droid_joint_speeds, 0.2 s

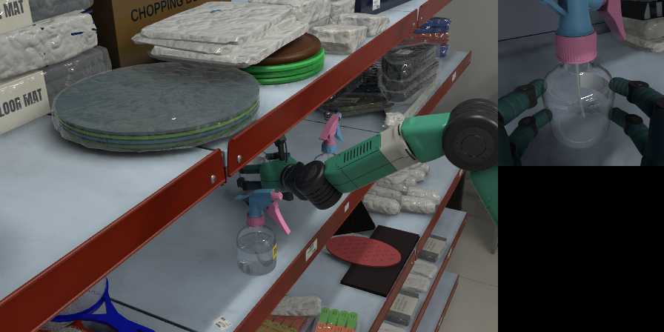R joints 38 25 100 69 -39 38, 487 -518 50, 24 -94 -26, -97 -25 0, 63, tips 18 -42 147, 18 37 146, -18 38 146, -18 -41 146. Torso joints 781. Camera 806 671 666, -22 -87 -44, -96 26 -3

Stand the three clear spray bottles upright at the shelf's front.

[0.00, -0.04, -0.06, 0.12, 0.03, -0.15, 0.62, 0.000, 0.000, 0.000, 0.000, 0.000, 0.000, 0.000, 0.000, 0.000, 0.000, 0.000, 0.000, 0.000]
